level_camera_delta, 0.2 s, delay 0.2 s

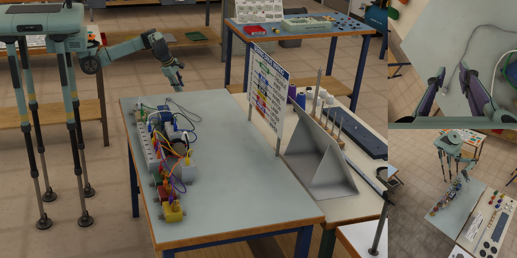R -60 919 2110, 38 91 18, -40 34 -85, 31. Base. Camera 1060, 1 49 87, 100 -1 0

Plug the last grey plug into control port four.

R477527549500517528500 B500500500
